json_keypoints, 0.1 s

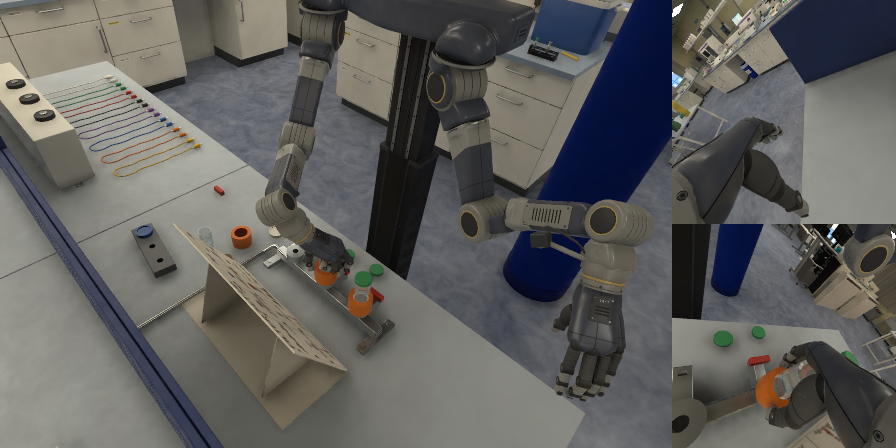R 389 149 110, 0 0 -100, -73 69 0, 62, tips 15 8 124, 24 85 126, 6 85 126, -10 40 66, -22 39 60. L 343 659 284, -1 0 -100, -87 -50 0, 96, tips 15 12 123, 21 -106 124, 4 -106 125, -13 -107 122, -28 -104 102. Base. Camera 874 628 895, -53 -50 -68, -71 70 4
{"right": {"points": [389.1, 148.9, 230.1, 419.0, 120.4, 110.2, 359.3, 176.8, 110.0], "thumb": [14.8, 8.1, 124.4], "index": [24.3, 85.4, 125.7], "middle": [6.5, 85.1, 125.5], "ring": [-9.6, 39.9, 65.8], "little": [-21.5, 38.9, 59.5]}, "left": {"points": [343.5, 658.8, 403.6, 292.4, 630.4, 283.8, 393.0, 688.1, 283.3], "thumb": [15.0, 12.0, 123.1], "index": [21.1, -105.7, 124.2], "middle": [4.0, -106.2, 125.3], "ring": [-12.5, -106.9, 121.5], "little": [-28.1, -104.4, 102.2]}, "base": [0.0, 0.0, 0.000]}

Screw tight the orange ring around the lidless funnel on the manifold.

{"right": {"points": [389.6, 149.0, 229.8, 419.4, 120.0, 109.9, 359.6, 177.1, 109.8], "thumb": [14.6, 8.3, 124.4], "index": [24.3, 84.7, 125.7], "middle": [6.4, 84.5, 125.6], "ring": [-9.7, 39.9, 66.0], "little": [-21.3, 38.9, 59.5]}, "left": {"points": [343.8, 659.0, 403.3, 292.7, 630.5, 283.6, 393.3, 688.2, 283.1]}, "base": [0.0, 0.1, 0.000]}
